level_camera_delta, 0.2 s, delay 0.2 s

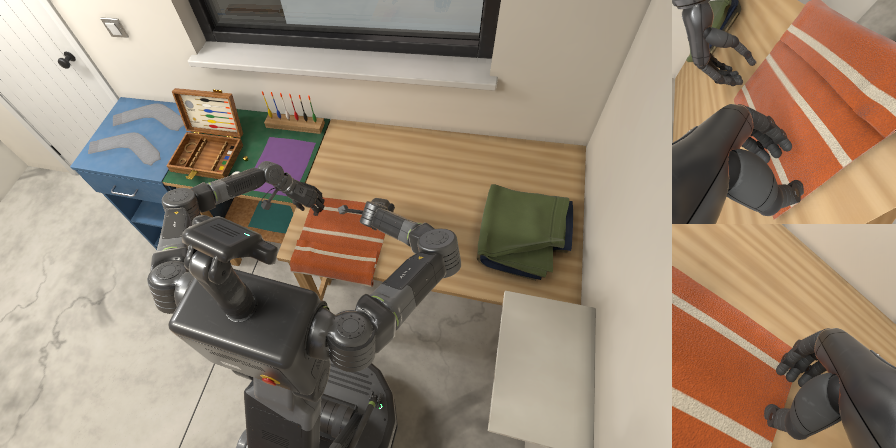R -64 1351 878, -7 100 0, 25 1 97, 35, tips 15 22 124, 21 72 125, 4 72 126, -13 72 122, -28 74 110. L -300 1332 935, -3 98 17, -94 -9 34, 35, tips 15 -22 124, 21 -72 125, 4 -72 125, -12 -73 122, -28 -74 109. Base. Camera 1401, -13 83 54, 99 15 0

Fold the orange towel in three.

R503503514500500499500t501500500i500500500m500500500r500500500l500500500 L504501515496464498501t500501500i500500500m500500500r500500500l500500500 B500500500
